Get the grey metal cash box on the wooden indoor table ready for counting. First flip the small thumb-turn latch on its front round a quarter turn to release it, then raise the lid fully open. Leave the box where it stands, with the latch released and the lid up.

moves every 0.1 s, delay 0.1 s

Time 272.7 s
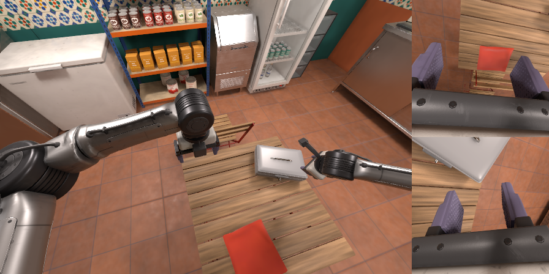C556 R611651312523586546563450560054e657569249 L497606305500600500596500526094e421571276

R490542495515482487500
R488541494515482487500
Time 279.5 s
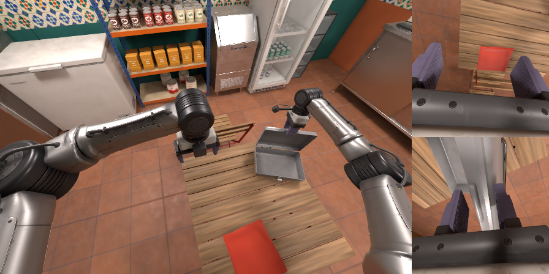C556 R606649360496597477513523596038e621603290 L497606305500600500596500526094e421571276

R501504513501500500500
R502505513505500499500
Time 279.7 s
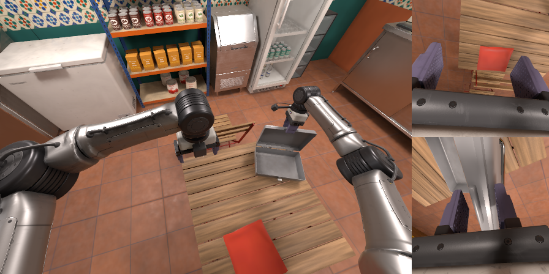C556 R606650363496597477513524596038e618603293 L497606305500600500596500526094e421571276

R503505512507500498500
R502505512507500499500
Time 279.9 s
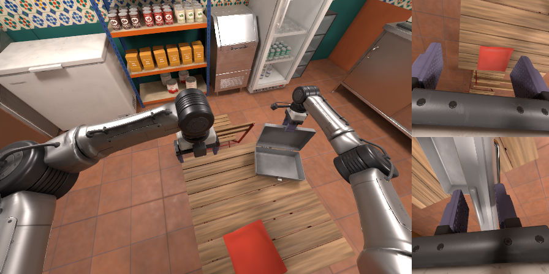C556 R607651366497598481513519597038e617603293 L497606305500600500596500526094e421571276

R502505511507500499500
R501505509507500499500
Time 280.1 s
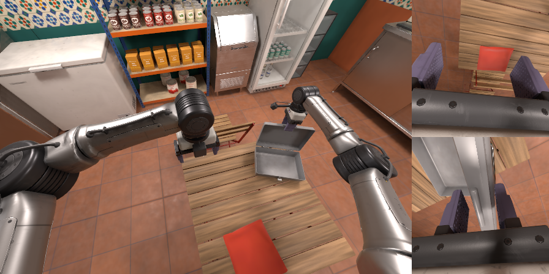C556 R607652368498599486513514598038e616603293 L497606305500600500596500526094e421571276

R501504507505500499500
R500503505503500500500
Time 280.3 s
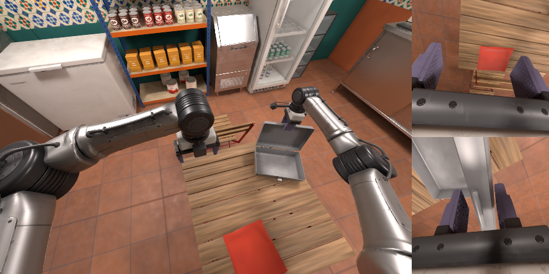C556 R607653370499600490513510599038e616603293 L497606305500600500596500526094e421571276

hold
R500501500
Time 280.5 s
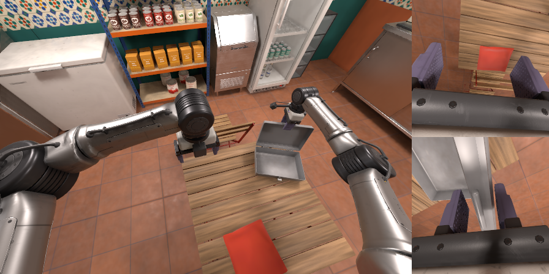C556 R607653371498600492514509599038e616604293 L497606305500600500596500526094e421571276

hold
hold
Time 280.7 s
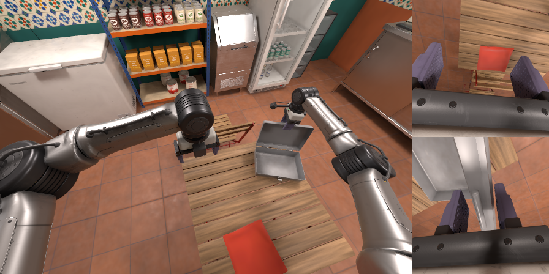C556 R607654371498600492513508599038e616604293 L497606305500600500596500526094e421571276

R500496500500500499524
R500491501500500499540
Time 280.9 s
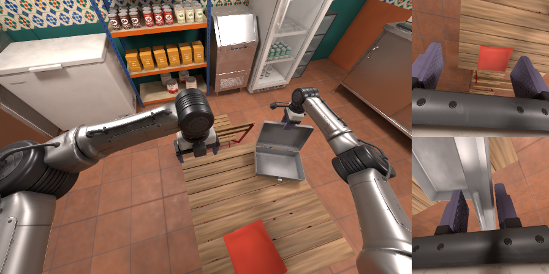C556 R607653371499600492514508599038e616603293 L497606305500600500596500526094e421571276

R500479500500500500540
R501467498500500501540
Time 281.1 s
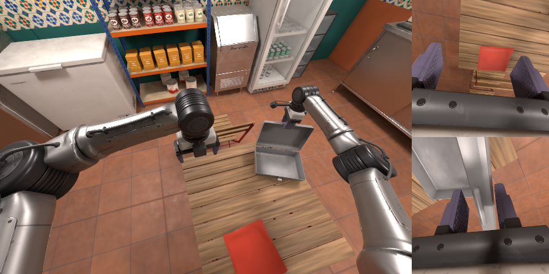C556 R607649371499600492514508599046e617602293 L497606305500600500596500526094e422571276

R504459490500500500540e519484493
R508459480500500500539e527485487
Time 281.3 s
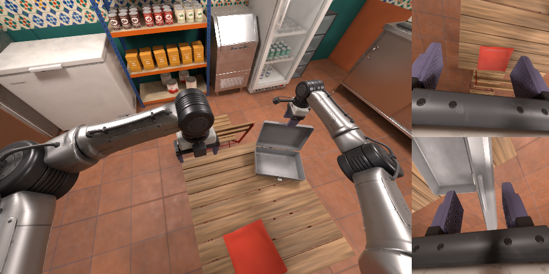C556 R608640369499600492514508599064e621599292 L497606305500600500596500526094e421571276

R512465469e535486477
R514472463e537488471
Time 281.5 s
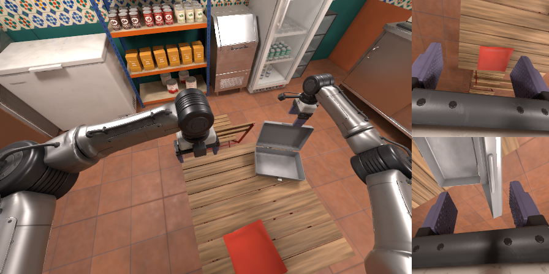C556 R610632363499600492514508599082e628596287 L497606305500600500596500526094e421571276

R514481464499500500500e532491471
R511488472
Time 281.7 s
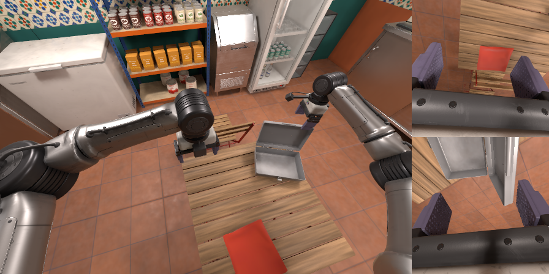C556 R613628355499600492514508599094e635594281 L497606305500600500596500526094e421571276

R506495485
hold
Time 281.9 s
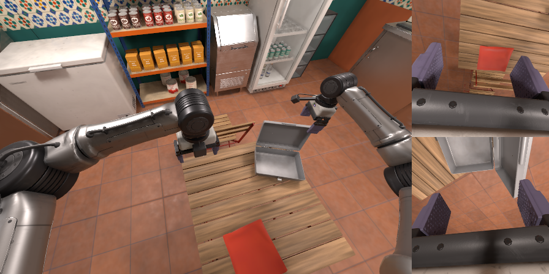C556 R615627351499600492514508599094e638593278 L497606305500600500596500526094e421571276

hold
hold
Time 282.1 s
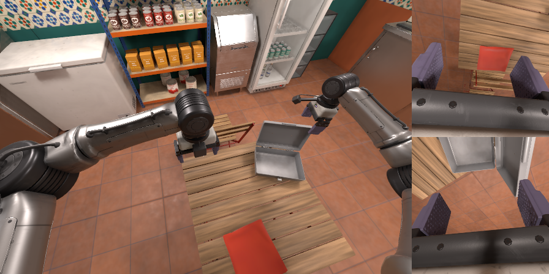C556 R615627351499600492514508599094e638593278 L497606305500600500596500526094e421571276

hold
hold
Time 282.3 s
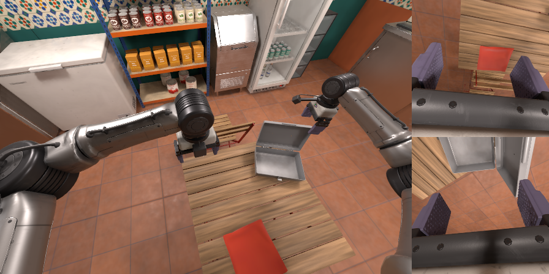C556 R615627351499600492514509599094e638593278 L497606305500600500596500526094e421571276

hold
hold
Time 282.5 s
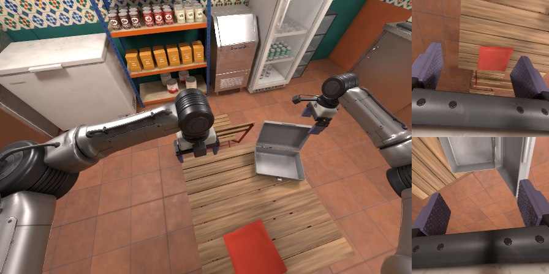C556 R615627351499600492514509599094e638593278 L497606305500600500596500526094e421571276

hold
hold
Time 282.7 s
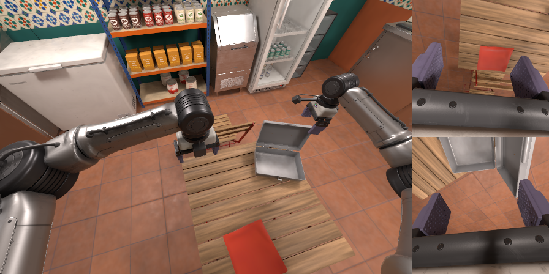C556 R615627351499600492514509599094e638593278 L497606305500600500596500526094e421571276

hold
hold
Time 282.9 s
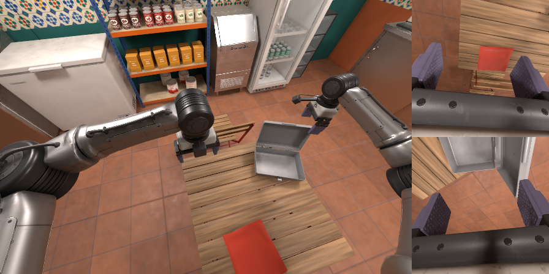C556 R615627351499600492514509599094e638593278 L497606305500600500596500526094e421571276

hold
hold
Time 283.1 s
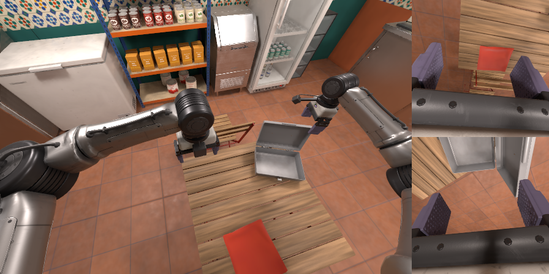C556 R615627351499600492514509599094e638593278 L497606305500600500596500526094e421571276

hold
hold
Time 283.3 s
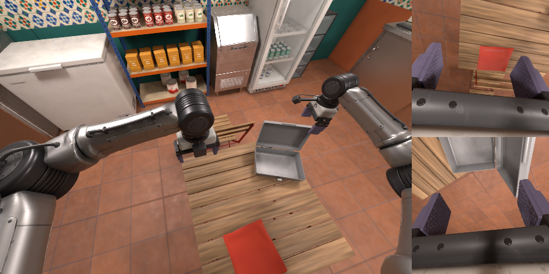C556 R615627351499600492514509599094e638593278 L497606305500600500596500526094e421571276

done
